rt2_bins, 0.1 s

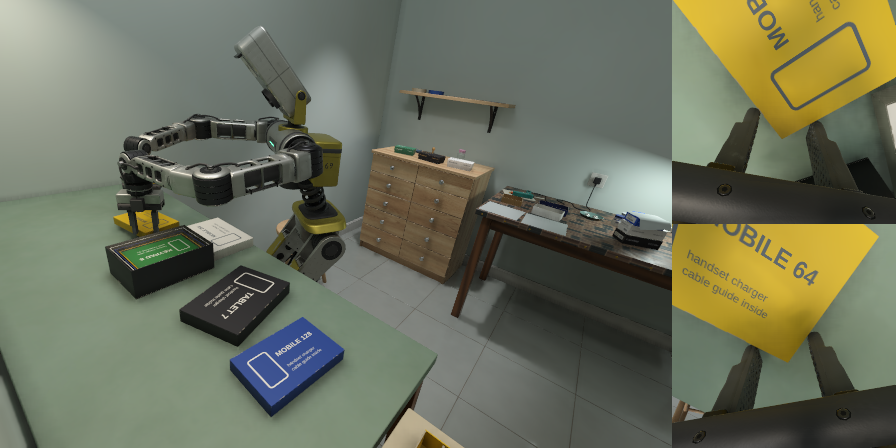R 529 -50 44, 0 0 -100, 99 -13 0, 44. L 511 128 44, -1 0 -100, -99 13 1, 44. Base. Camera 340 1134 526, -37 -83 -41, -93 36 11

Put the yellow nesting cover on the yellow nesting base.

0 128 128 141 128 128 128 154 128 128 141 128 128 128 153 128 128 128
